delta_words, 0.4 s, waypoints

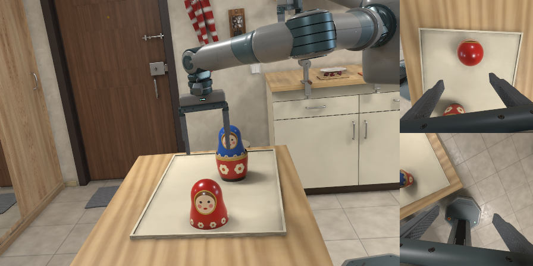R 360 150 1672, 0 100 0, 65 0 76, 128. L -18 387 1125, 1 100 0, -100 1 -6, 108. Base. Camera 1461, -3 29 96, 99 11 0

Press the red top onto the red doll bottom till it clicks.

R right 0 tipaway 0 L left 17 down 45 near 54 tipaway 0 B500500500
